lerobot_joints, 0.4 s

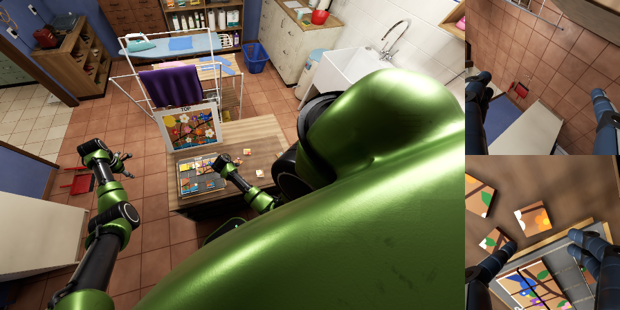R joints -6 -11 96 -34 -62 -119, 425 -241 70, -2 0 -100, -70 71 2, 66, tips 0 -43 146, 12 41 147, -12 41 147. L joints 0 37 56 0 -104 0, 727 221 214, 48 0 -88, -88 0 -48, 126, tips 0 75 145, 12 -74 147, -12 -74 147. Torso joints 830. Base. Head -37 61. Camera 86 -39 987, 38 -29 -88, -60 -80 0
{"right_j1.pos": -5.7, "right_j2.pos": -11.5, "right_j3.pos": 95.7, "right_j4.pos": -34.2, "right_j5.pos": -62.2, "right_j6.pos": -118.6, "right_grip.pos": 53, "right_thumb_x.pos": 0.0, "right_thumb_y.pos": -42.6, "right_thumb_z.pos": 145.6, "right_index_x.pos": 11.5, "right_index_y.pos": 41.2, "right_index_z.pos": 146.6, "right_middle_x.pos": -11.5, "right_middle_y.pos": 40.7, "right_middle_z.pos": 146.8, "left_j1.pos": 0.0, "left_j2.pos": 37.0, "left_j3.pos": 55.9, "left_j4.pos": 0.0, "left_j5.pos": -104.3, "left_j6.pos": -0.1, "left_grip.pos": 100, "left_thumb_x.pos": 0.0, "left_thumb_y.pos": 75.2, "left_thumb_z.pos": 145.4, "left_index_x.pos": 11.5, "left_index_y.pos": -74.1, "left_index_z.pos": 146.5, "left_middle_x.pos": -11.5, "left_middle_y.pos": -74.1, "left_middle_z.pos": 146.5, "t1.pos": 829.9, "forward.pos": 0.0, "left.pos": 0.0, "turn_left.pos": 0.0, "pan.pos": -36.7, "tilt.pos": 61.2}

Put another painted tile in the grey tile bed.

{"right_j1.pos": 2.2, "right_j2.pos": -14.5, "right_j3.pos": 94.6, "right_j4.pos": -24.4, "right_j5.pos": -45.9, "right_j6.pos": -141.0, "right_grip.pos": 53, "right_thumb_x.pos": 0.0, "right_thumb_y.pos": -42.9, "right_thumb_z.pos": 145.6, "right_index_x.pos": 11.5, "right_index_y.pos": 41.1, "right_index_z.pos": 146.4, "right_middle_x.pos": -11.5, "right_middle_y.pos": 40.6, "right_middle_z.pos": 146.8, "left_j1.pos": 0.0, "left_j2.pos": 37.1, "left_j3.pos": 55.8, "left_j4.pos": 0.0, "left_j5.pos": -104.2, "left_j6.pos": 0.0, "left_grip.pos": 100, "left_thumb_x.pos": 0.0, "left_thumb_y.pos": 75.2, "left_thumb_z.pos": 145.4, "left_index_x.pos": 11.5, "left_index_y.pos": -74.1, "left_index_z.pos": 146.5, "left_middle_x.pos": -11.5, "left_middle_y.pos": -74.1, "left_middle_z.pos": 146.5, "t1.pos": 829.9, "forward.pos": -0.1, "left.pos": -0.1, "turn_left.pos": 0.0, "pan.pos": -36.6, "tilt.pos": 61.2}
